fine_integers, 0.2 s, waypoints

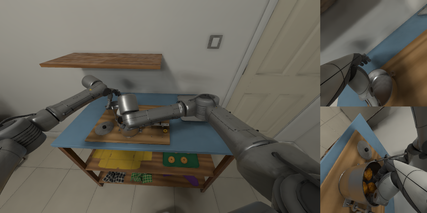R 629 41 92, 29 -36 -89, 65 75 -9, 19, tips 14 22 134, 16 68 136, 7 47 73, -11 45 64. L 841 153 87, 0 -1 -100, -92 39 0, 104, tips 7 31 120, 25 -133 121, 7 -134 121, -11 -134 117. Base. Head -14 38. Camera 141 -20 553, 76 -19 -62, -24 -97 0
62914,4106,9200,9227,25551,-3409,1926,1388,2209,13416,1645,6773,13583,695,4736,7259,-1051,4476,6399,84148,15266,8716,17380,-26111,48,10370,653,3124,11987,2465,-13336,12081,663,-13409,12088,-1104,-13385,11696,0,0,0,-2413,6616

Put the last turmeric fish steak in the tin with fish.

62906,4087,11100,9227,25547,-3407,1902,1403,2204,13423,1662,6848,13573,685,4730,7241,-1049,4478,6391,84130,15278,8737,17383,-26115,35,10370,639,3129,12023,2461,-13308,12060,661,-13411,12083,-1140,-13380,11691,0,0,-2,-2411,6616
